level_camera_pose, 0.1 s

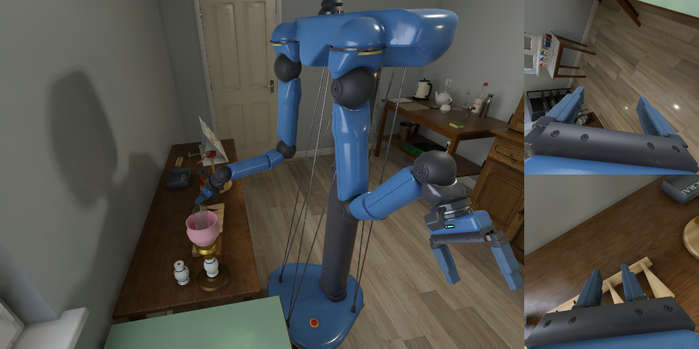R -345 743 1055, -65 73 19, 27 0 96, 36. L 396 439 327, 24 74 -63, -40 67 62, 94. Base. Camera 1668, -2 50 86, 100 5 0
R414686514435573519527500596036 L599610332524574437460567562094 B500500500

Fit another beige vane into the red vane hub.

R416691505432573507511500599036
